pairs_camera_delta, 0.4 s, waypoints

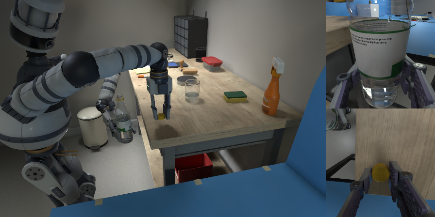R -8 20 829, 4 89 46, 94 -18 27, 30. L -158 104 930, 59 52 -61, -80 30 -52, 59. Camera 1352, -3 -89 -45

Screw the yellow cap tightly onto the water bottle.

R: position x=-61 y=-77 z=-14 rotation rx=-1.1 ry=-28.3 rz=-14.2 grip=-30 | L: position x=+0 y=+0 z=+0 grip=-9
